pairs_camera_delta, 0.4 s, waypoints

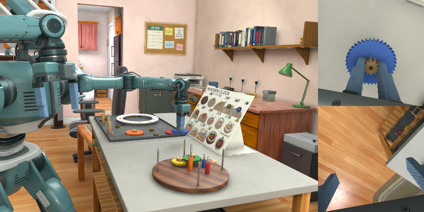R -260 7 733, 9 99 13, 36 -16 92, 110. L 102 104 1339, -3 98 18, 39 18 -90, 20. Base. Camera 424, 3 -98 -17

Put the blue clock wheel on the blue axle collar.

R: position x=+0 y=+0 z=-1 | L: position x=+10 y=+15 z=-57 rotation rx=-0.4 ry=-0.4 rz=-0.4 grip=-20 | base forward=+0 left=+0 turn_left=+0.0
